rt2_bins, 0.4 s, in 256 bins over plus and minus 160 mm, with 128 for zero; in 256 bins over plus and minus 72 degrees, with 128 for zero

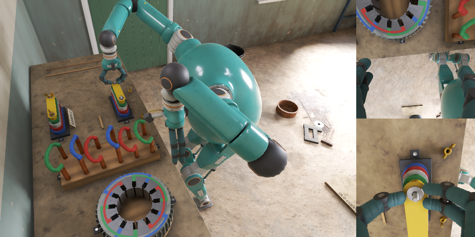R 432 -200 114, 1 0 -100, -99 -17 -1, 22, tips 0 -22 130, 12 17 131, -12 17 131. L 269 357 271, 0 0 -100, 0 -100 0, 126, tips 0 75 145, 12 -74 147, -12 -74 147. Base. Camera 391 832 846, -20 -69 -70, -97 25 3

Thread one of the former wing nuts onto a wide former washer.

0 127 127 152 128 128 128 199 128 128 128 128 129 128 128 129 128 128 128 128 128 128 128 0 128 128 128 128 128 128 128 128 128 128 128 128
